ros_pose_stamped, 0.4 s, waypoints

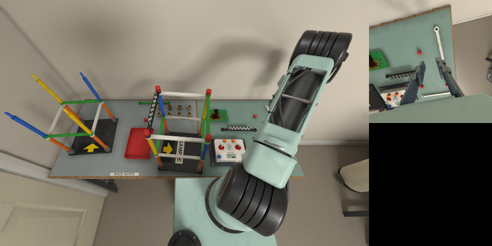R 538 -382 153, -1 1 -100, 4 -100 -1, 36. Base. Head 0 57. Camera -11 135 807, 54 0 -84, 0 -100 0
pose: {position: {x: 0.5383, y: -0.3821, z: 0.1526}, orientation: {x: -1.000, y: -0.021, z: 0.004, w: 0.005}}
gripper: {position: 0.0356}
base: {forward: 0.0000, left: 0.0000, turn_left: 0.000}
head: {pan: -0.002, tilt: 1.002}

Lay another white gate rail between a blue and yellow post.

pose: {position: {x: 0.5338, y: -0.4333, z: 0.0613}, orientation: {x: -1.000, y: -0.021, z: 0.002, w: 0.001}}
base: {forward: 0.0000, left: 0.0001, turn_left: 0.000}
head: {pan: -0.003, tilt: 1.000}
